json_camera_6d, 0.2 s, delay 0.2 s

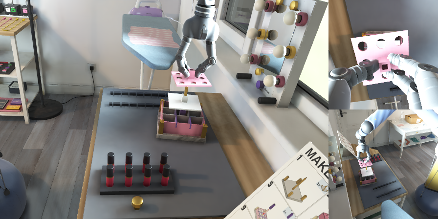R 93 -129 897, -14 86 49, -99 -16 -1, 8, tips 0 -17 175, 15 17 178, -15 9 177. Base. Camera 1337, 11 -86 -50
{"arm": {"position": [0.093, -0.129, 0.897], "rotation": [-0.071, 0.490, -0.869, -0.987, -0.160, -0.010], "gripper": 0.008, "thumb": [0.000, -0.017, 0.175], "index": [0.015, 0.017, 0.178], "middle": [-0.015, 0.009, 0.177]}, "base": [0.000, 0.000, 0.000]}

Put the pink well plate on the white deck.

{"arm": {"position": [0.088, -0.122, 0.930], "rotation": [-0.157, 0.473, -0.867, -0.976, -0.210, 0.061], "gripper": 0.000, "thumb": [0.000, -0.004, 0.169], "index": [0.015, -0.002, 0.170], "middle": [-0.015, 0.007, 0.176]}, "base": [0.000, 0.000, 0.000]}
